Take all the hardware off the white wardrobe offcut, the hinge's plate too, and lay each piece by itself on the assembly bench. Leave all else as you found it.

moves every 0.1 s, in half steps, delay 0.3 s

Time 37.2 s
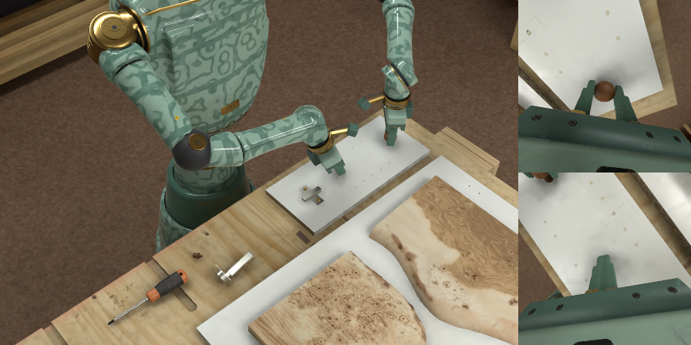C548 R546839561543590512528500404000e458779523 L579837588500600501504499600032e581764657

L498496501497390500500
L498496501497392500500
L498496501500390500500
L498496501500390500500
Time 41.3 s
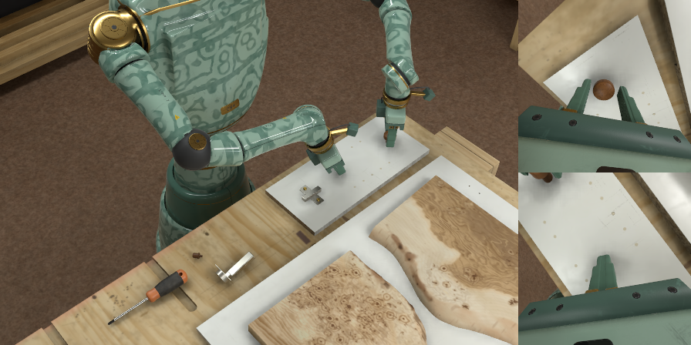C548 R546839561542590512528500404000e458779523 L579837588500600500480500402046e579769658

L502500499501608502500
L502500499500608500500
L501500502500608500500
L501500502501610502500
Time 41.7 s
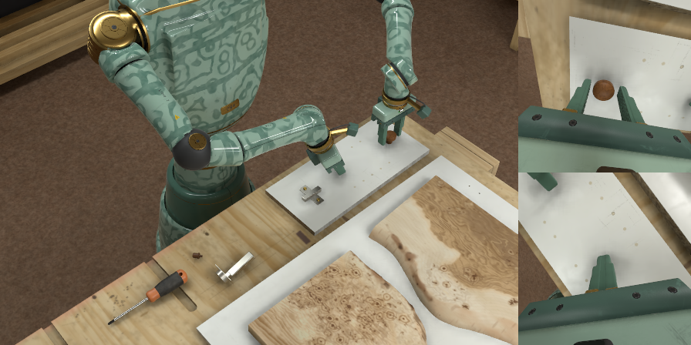C548 R546839561542590512528500404000e458779523 L579837588500600500413501450046e580765658

L502500499500610500500
L502500499502608499500
L502500499502608499500
L502500499501610502500
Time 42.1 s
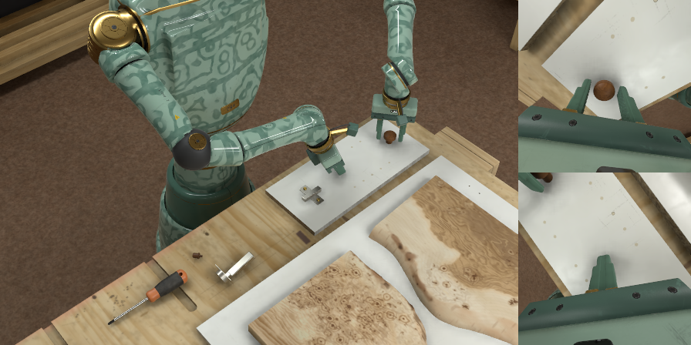C548 R546839561542590512528500404000e458779523 L579837588500600500405500530046e581761657

L500502500501610502500
L500502500502608499500
L502500499502608499500
L502500499500608500500
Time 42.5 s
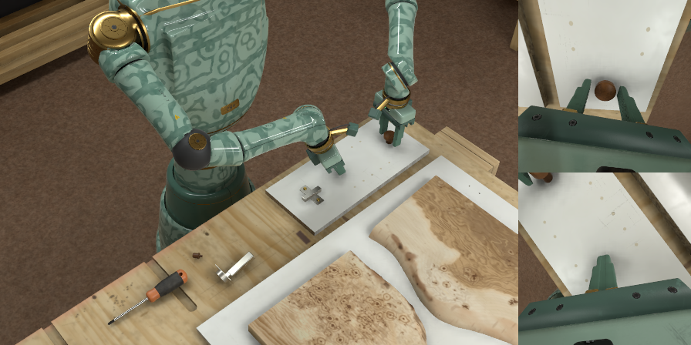C548 R546839561542590512528500404000e458779523 L579837588500600500449500586046e582758656

L502500499501584502500
L503500500502540499500
L502500499500508500500
L500500500
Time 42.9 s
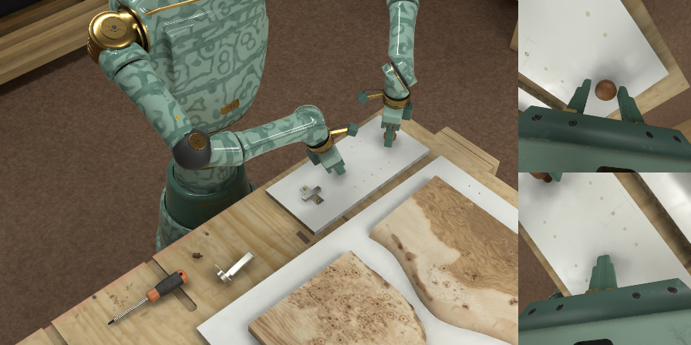C548 R546839561542590512528500404000e458779523 L579837588500600500539500592046e583755655

L500500500500500500500
L500500500500500500460
L500500500500500500460
L503500500500500500460
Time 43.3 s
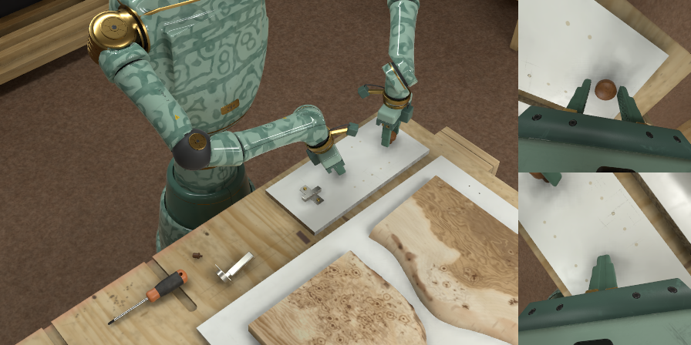C548 R546839561542590512528500404000e458779523 L579837588500600500555500583046e583754654

L500500497500500500490
L500500497500492500490
L500500497500454500490
L499498498498412501500
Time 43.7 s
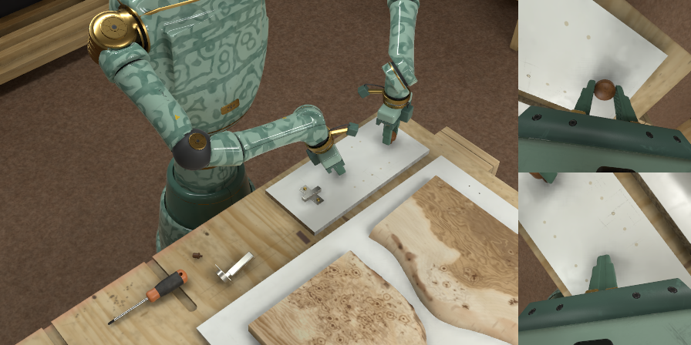C548 R546839561542590512528500404000e458779523 L579837588500600500555500583032e583754654

L499498498498394501500
L499496498498390501500
L500496497498390501500
L499496496498390501500
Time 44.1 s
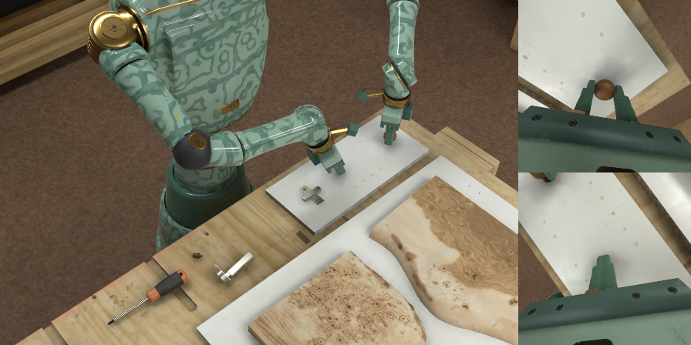C548 R546839561542590512528500404000e458779523 L579837588500600500524500597032e582755655

L499496496497390500500
L499496496497390500500e498508504
L499496496497390500500
L499496496497390500500
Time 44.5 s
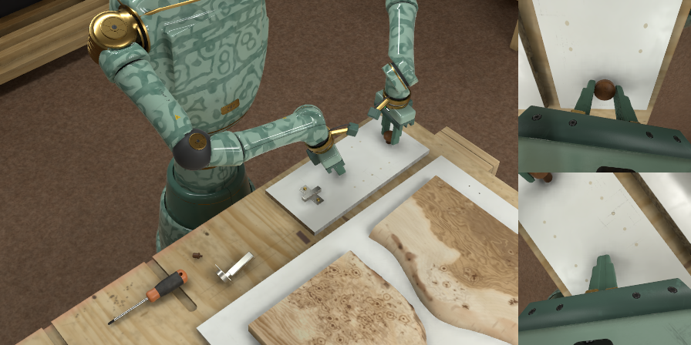C548 R546839561542590512528500404000e458779523 L579837588500600501444499583032e582759656

L499496496497390500500
L499496496496390498500
L499496496499390498500
L499496496499390498500
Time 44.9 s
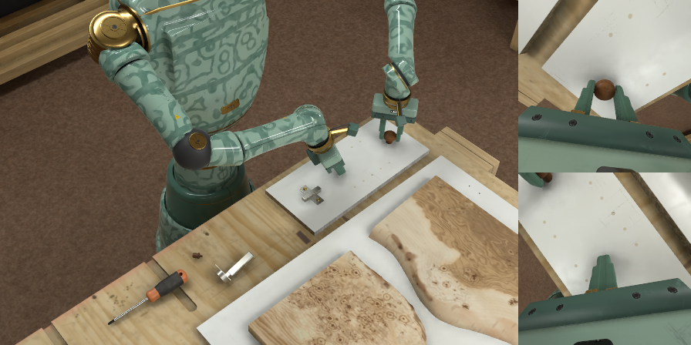C548 R546839561542590512528500404000e458779523 L579837588499600501401499514032e581761657

L500496497499390498500
L500496497499390498500
L500496497499390498500
L500498497499390498500
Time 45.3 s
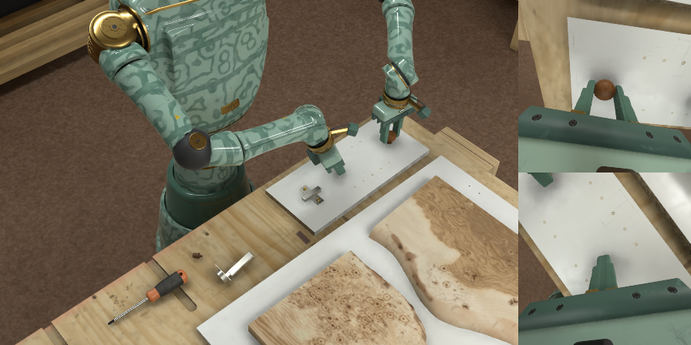C548 R546839561542590512528500404000e458779523 L579837588499600501417500445032e580765658

L500498497498390501500
L500498497498392501500
L500498497498390501500
L499498498497390500500
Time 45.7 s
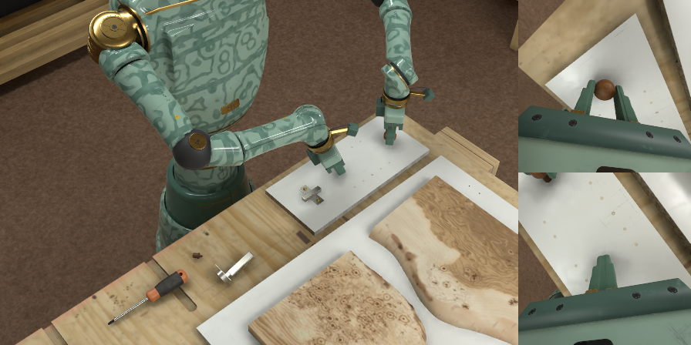C548 R546839561542590512528500404000e458779523 L579837588500600501486501401032e579769659

L499498498499390498500
L499498498500392500500
L499498498498392501500
L499498498497398500500
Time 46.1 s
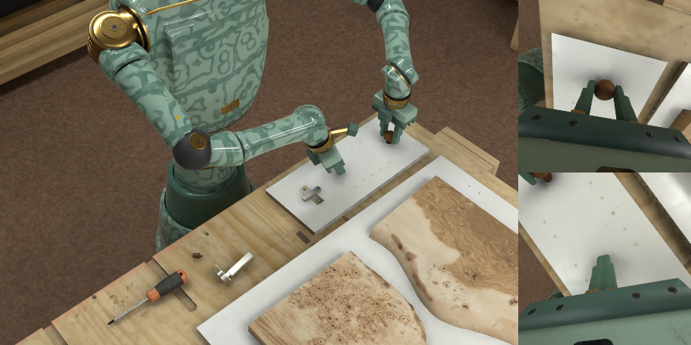C548 R546839561542590512528500404000e458779523 L579837588500600501572500430032e577774659

L499498498499436498500
L497498500500478500500
hold
hold
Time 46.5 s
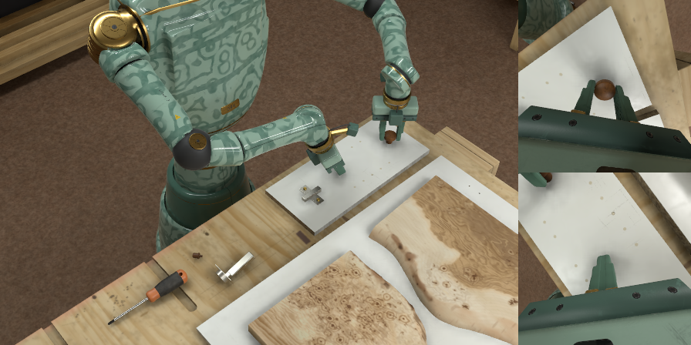C548 R546839561542590512528500404000e458779523 L580836588500600500600500504032e575779659

L497498500500502500514
hold
hold
hold
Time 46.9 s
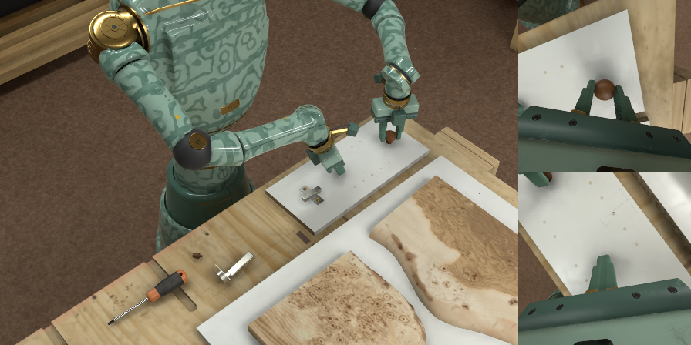C548 R546839561542590512528500404000e458779523 L580836588500600500599500514032e575779659

L503500500500526500500
L502500499500570500500
L502502499500600500500
L502502499500608500500
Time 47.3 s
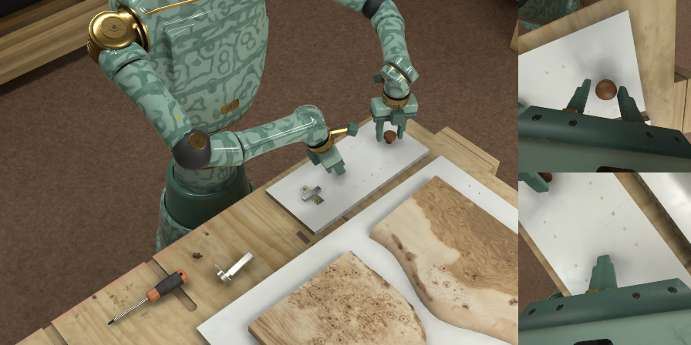C548 R546839561542590512528500404000e458779523 L579836588500600500599500513046e575779659

L500500500500608500500
L501500502502608499500
L503500500502608499500
L502500499501608502500
